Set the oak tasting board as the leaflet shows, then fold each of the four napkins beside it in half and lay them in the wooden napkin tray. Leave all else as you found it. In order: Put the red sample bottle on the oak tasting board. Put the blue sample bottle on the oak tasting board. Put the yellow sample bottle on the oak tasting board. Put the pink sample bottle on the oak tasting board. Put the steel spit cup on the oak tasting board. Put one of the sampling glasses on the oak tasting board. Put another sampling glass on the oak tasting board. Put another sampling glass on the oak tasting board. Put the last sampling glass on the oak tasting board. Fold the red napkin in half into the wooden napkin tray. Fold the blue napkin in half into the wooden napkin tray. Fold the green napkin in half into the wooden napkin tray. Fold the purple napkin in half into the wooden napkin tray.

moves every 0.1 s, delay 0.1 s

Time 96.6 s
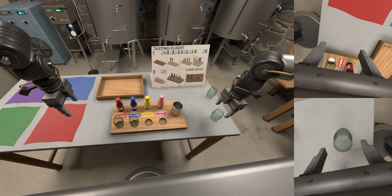C550 R604633335500600500512500401078e643541295 L413605322500600500488500599076e367515286

R499524500
R499523500
R500520500
R500517500e501512501
R500512500e501511500
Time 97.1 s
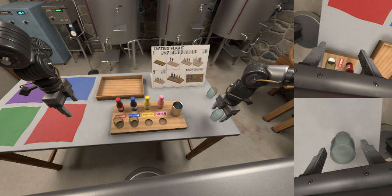C550 R604644335500600500512500401078e642546297 L413605322500600500488500599076e367515286

R499507500
R500503500
hold
hold
hold
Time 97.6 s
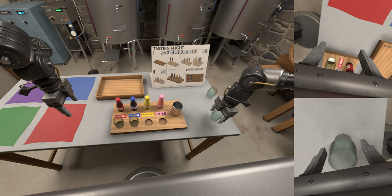C550 R604646335500600500512500401078e642548297 L413604322500600500488500599076e367515286

R500500500500500500496
hold
R499499500500500500496
R499499500500500500496
hold
R500500500500500500496
